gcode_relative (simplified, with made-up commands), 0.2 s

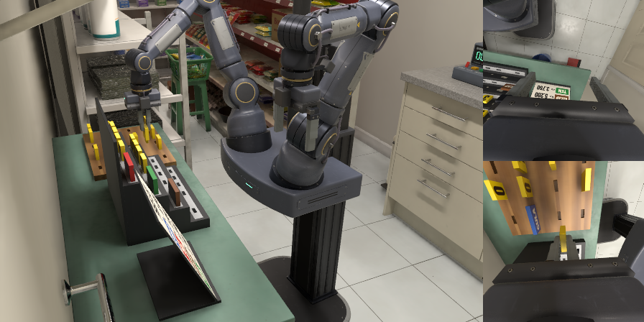R 389 -276 154, 0 0 -100, -99 10 0, 11. L 240 360 331, 0 0 -100, 0 100 0, 110. Base. Camera 788 1098 724, -44 -78 -45, -87 49 0

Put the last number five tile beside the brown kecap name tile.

T1 G91 G1 X4.3 Y45.8 Z3.4 A0.0 B0.0 C0.0 S0.0
T2 G91 G1 X0.0 Y0.4 Z-0.1
